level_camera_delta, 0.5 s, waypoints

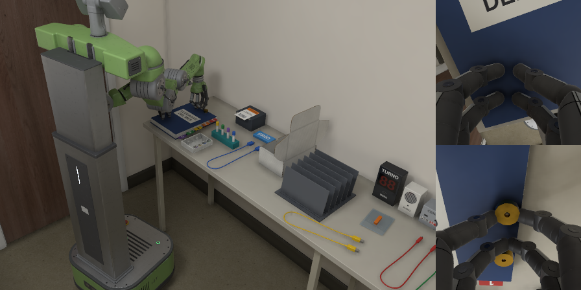R -68 1150 2127, 8 99 -8, 68 0 74, 17, tips 17 -17 145, 18 16 145, -18 4 146, -18 -5 145. L -252 1149 2017, 12 99 6, 38 1 -92, 8, tips 18 12 147, 18 -12 147, -18 -12 147, -18 12 146. Base. Camera 1198, 1 55 83, 100 -2 0

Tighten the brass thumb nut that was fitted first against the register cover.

R489500499501565501485t501525487i496465480m500463473r500533476 L498515499499500499501t500500500i500500500m500479505r500523505 B500500500
